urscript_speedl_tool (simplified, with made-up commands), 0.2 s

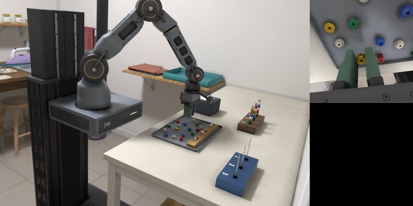R 194 421 1143, 0 100 0, -55 0 -83, 16. Base. Camera 477, 3 32 95, 100 -8 0

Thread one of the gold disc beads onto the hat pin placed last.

speedl(in_tool([0.172, 0.115, -0.072, 0.00, 0.00, 0.00]), a=5)
rq_move(228)
set_base([0.000, 0.000, 0.00])
